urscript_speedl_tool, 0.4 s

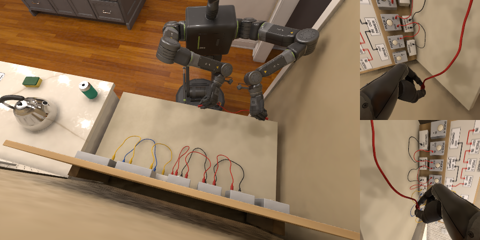R 87 863 475, -71 69 -15, 19 -2 -98, 2, tips 13 34 124, 16 58 126, 6 44 68, -10 41 61, -21 40 55. L 414 861 394, 72 60 -34, 51 -12 85, 2, tips 14 -34 125, 16 -57 126, 6 -44 68, -10 -41 61, -22 -40 55. Base. Camera 1013, -4 91 41, 100 4 0

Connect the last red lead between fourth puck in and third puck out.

speedl(in_tool([0.000, -0.005, -0.004, 0.00, 0.00, 0.00]), a=5) # right
rq_move(255) # right
set_thumb([0.000, 0.000, 0.000]) # right
set_index([0.000, 0.000, 0.000]) # right
set_middle([0.000, 0.000, 0.000]) # right
set_ring([0.000, 0.000, 0.000]) # right
set_little([0.000, 0.000, 0.000]) # right
speedl(in_tool([-0.001, 0.006, -0.002, 0.00, 0.00, 0.00]), a=5) # left
rq_move(255) # left
set_thumb([0.000, 0.000, 0.000]) # left
set_index([0.000, 0.000, 0.000]) # left
set_middle([0.000, 0.000, 0.000]) # left
set_ring([0.000, 0.000, 0.000]) # left
set_little([0.000, 0.000, 0.000]) # left
set_base([0.027, -0.011, 0.000])
